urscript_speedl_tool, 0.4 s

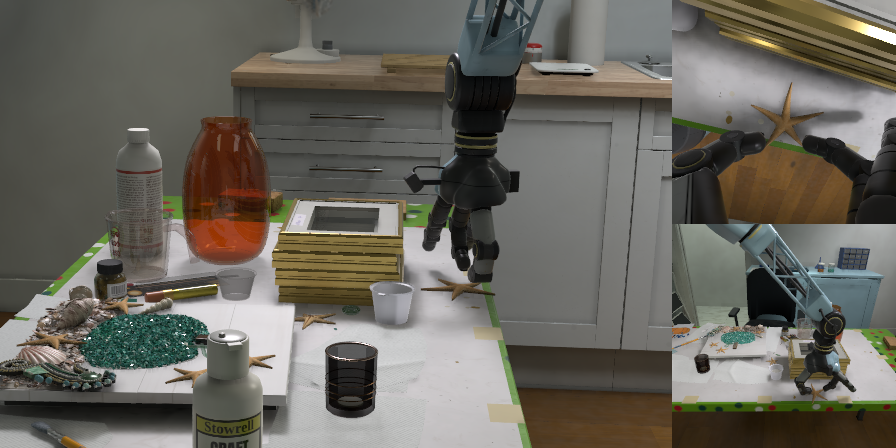R 202 445 1562, 0 100 0, -16 0 99, 44, tips 0 -34 158, 30 125 157, 0 33 160, -30 125 157. Camera 471, 0 23 97, 100 -2 0

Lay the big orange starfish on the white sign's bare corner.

speedl(in_tool([0.007, -0.001, 0.063, 0.00, 0.00, 0.00]), a=5)
rq_move(182)
set_thumb([0.000, 0.000, 0.000])
set_index([0.000, 0.000, 0.000])
set_middle([0.000, 0.000, 0.000])
set_ring([0.000, 0.000, 0.000])
